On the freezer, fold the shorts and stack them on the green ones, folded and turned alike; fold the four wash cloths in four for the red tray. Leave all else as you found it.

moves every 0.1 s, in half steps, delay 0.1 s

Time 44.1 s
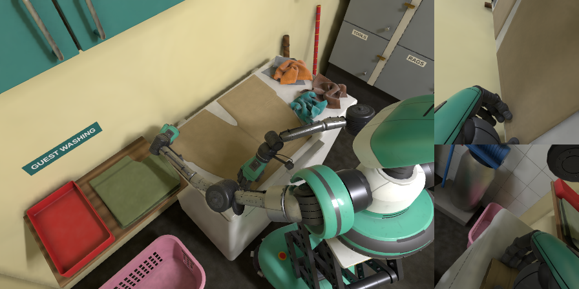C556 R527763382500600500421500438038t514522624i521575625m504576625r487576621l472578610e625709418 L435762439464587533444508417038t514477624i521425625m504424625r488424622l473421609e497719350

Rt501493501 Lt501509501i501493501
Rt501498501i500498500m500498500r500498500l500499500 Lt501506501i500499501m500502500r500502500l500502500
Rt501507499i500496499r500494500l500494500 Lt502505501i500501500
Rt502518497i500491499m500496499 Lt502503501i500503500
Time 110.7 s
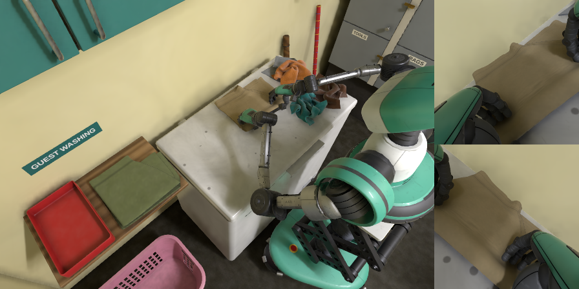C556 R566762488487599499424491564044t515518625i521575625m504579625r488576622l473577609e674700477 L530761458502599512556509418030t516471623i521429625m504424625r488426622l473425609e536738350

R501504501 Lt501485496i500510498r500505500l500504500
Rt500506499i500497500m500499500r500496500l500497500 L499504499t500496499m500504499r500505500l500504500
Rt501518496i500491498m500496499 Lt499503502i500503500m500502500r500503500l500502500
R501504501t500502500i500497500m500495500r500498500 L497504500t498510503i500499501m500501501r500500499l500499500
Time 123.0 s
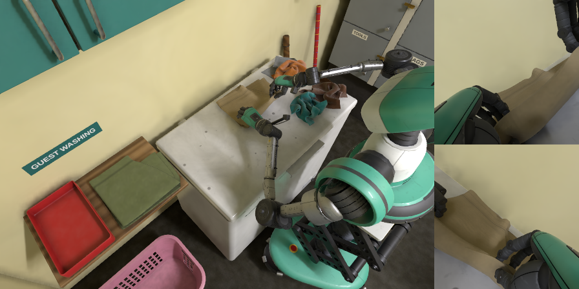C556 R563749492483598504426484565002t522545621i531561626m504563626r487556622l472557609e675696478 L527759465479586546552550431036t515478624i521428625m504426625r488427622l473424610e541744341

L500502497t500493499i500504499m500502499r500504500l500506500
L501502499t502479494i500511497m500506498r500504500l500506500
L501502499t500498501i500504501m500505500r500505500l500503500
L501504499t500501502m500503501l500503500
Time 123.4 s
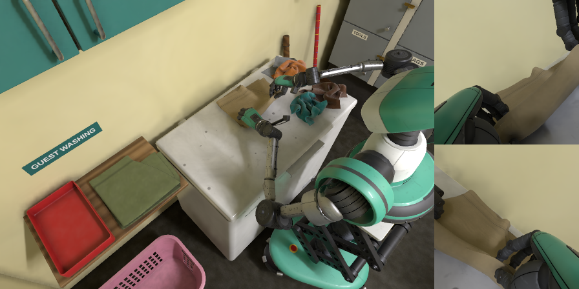C556 R563749492483598504426484565002t522545621i531561626m504563626r487556622l472557609e675696478 L527760465478586546552550431017t516465622i521436624m504431624r488433622l472431610e541744341

Lt499504502i500500501m500503501r500504500l500504500
L503502497t500498500i500503500m500505500
L503502497t500496500i500505500r500504500l500505500
Lt500496500m500505500
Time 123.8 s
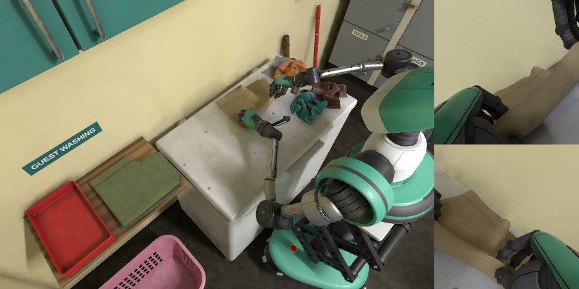C556 R563749492483598504426484565002t522545621i531561626m504563626r487556622l472557609e675696478 L527761464479586546552550431018t515469624i521437626m504436625r488437622l472435610e541744341

L500502497t501489497i500506498m500503499r500505500l500505500
Lt503473489i499515494m500508497r500506500l500505500
L500500500t504465483i499520492m500510496l500505500
Lt504468483i499520492m500509496
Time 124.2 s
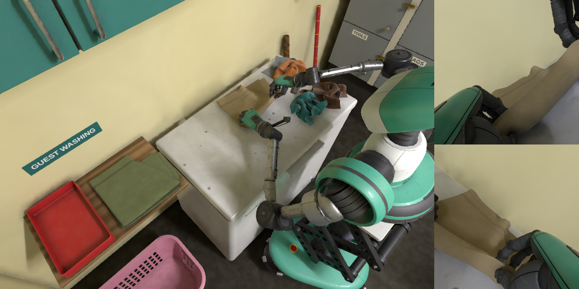C556 R563749492483598504426484565002t522545621i531561626m504563626r487556622l472557609e675696478 L527761464478586546552550431005t516461622i521441625m504441624r487442622l472441610e541744340

Lt505467481i499522491m501510496
Lt505466481i498523490r500503499l500501500
Lt505465479i499524489m501511495r500504499l500502500
Li499525489m500512495
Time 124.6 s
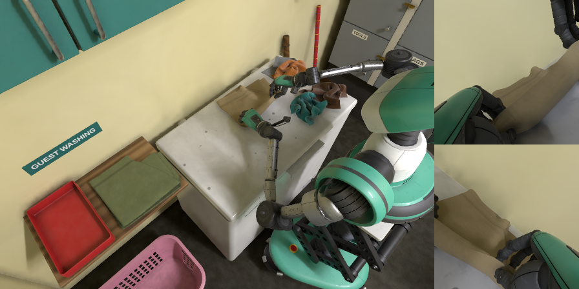C556 R563749492483598504426484565002t522545621i531561626m504563626r487556622l472557609e675696478 L527761464478586546552550431003t517459622i523441625m505442625r487444622l472444610e541744340

Lt504464479i497525489r500504499l500502500
hold
Li500527489
Lt505464478i499527488r501504499l500501500
Lm501512495
Lt505463478m501513495
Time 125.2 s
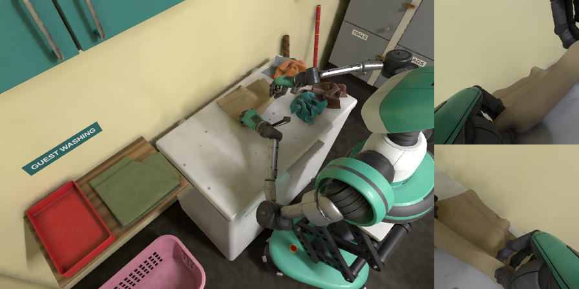C556 R563749492483598504426484565002t522545621i531561626m504563626r487556622l472557609e675696478 L527761464478586546552550431003t517460623i522441626m505442625r487445623l472446610e541744340

L500500500l500501500e494496500
L500488500499500499500i497527488r500504499e489492503
L500474500496500499500t504462478m499513494
L500466500494500497500t504462477i497527487
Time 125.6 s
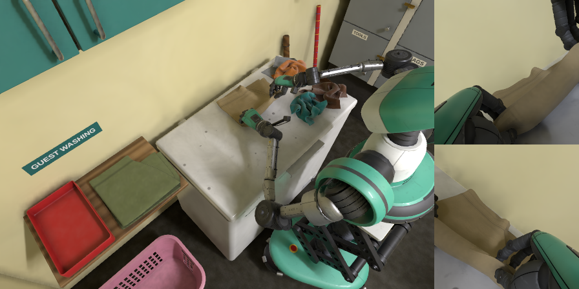C556 R563749492483598504426484565002t522545621i531561626m504563626r487556622l472557609e675696478 L527759464479587545552549430003t516460623i520441626m505443625r487447623l472447610e539743341

L500464497496500496500t505461477i499528487r501504499l501501500
L500464497496500496500m501513494
L499464499494500497500
L500464500494500497500
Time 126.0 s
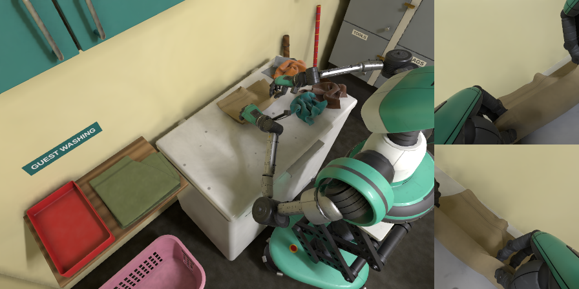C556 R563749492482598504426484565002t522545621i531561626m504563626r487556622l472557609e675696478 L527751464481589542553545428002t516460623i520441626m503444625r487448623l473448610e537740343

L500466500496500496500l500501500
L500478500497500497500r500503499
hold
hold
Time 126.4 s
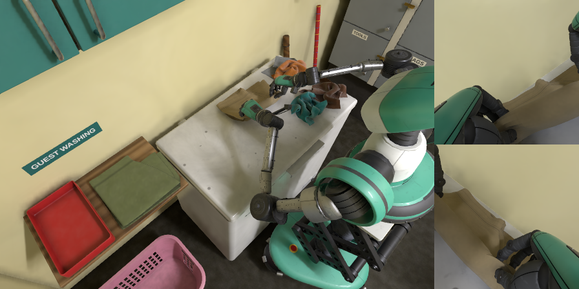C556 R563749492482598504426484565002t522545621i531561626m504563626r487555622l472557609e675696478 L527747464483590540554542427002t516460623i520441626m503444625r487448623l473449610e536739346

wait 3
R499478504505500507500t499532480i488476490m500487494 L496480504501500501500
R493458510510500512500t499533480 L491460510506498503500
R489450512512502514500r500499500l500499500 L486450512507498504500
R486452509510502512500t499534479i488475489 L484452512509500505500e488484510
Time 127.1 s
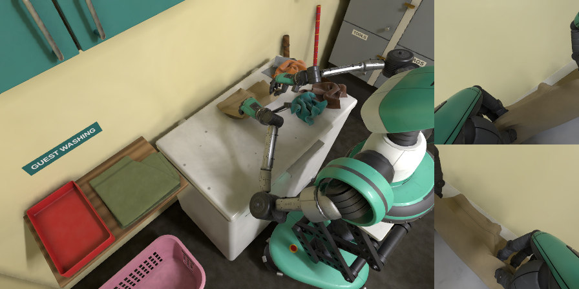C556 R562744493477597509427477564002t522545622i531561626m504562626r487555622l472557609e676696478 L526742465481589542554545429002t516460623i520441626m503444625r487448623l473449610e535738348

R485450508509502514500m501487494 L482452511509500505500
R485450508511500515500 L479452508507498504500
R482452508510500512500i492472488 L480452507507498504500t505460476
R482452508510502512500t502532480 L480452507507500507500
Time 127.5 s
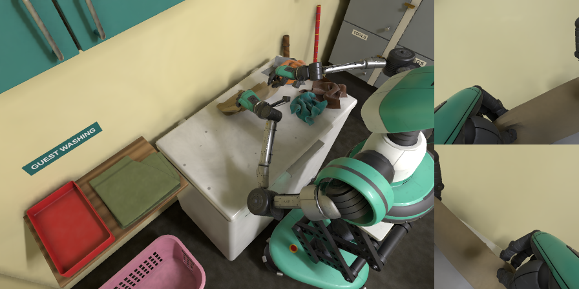C556 R558733496467593516430465562001t519547621i526563627m503562626r487555622l472556609e676695478 L522732468478586546552551431002t516460623i520441626m503444625r487448623l473449610e533734350

R479452508510502512500i493471487 L478454507509500505500
R479452508510500512500r500499500e490490502 L475452504509498505500
R478452507510500512500 L476452503509498505500i499529486
R475450507510500512500 L475452504510500507500
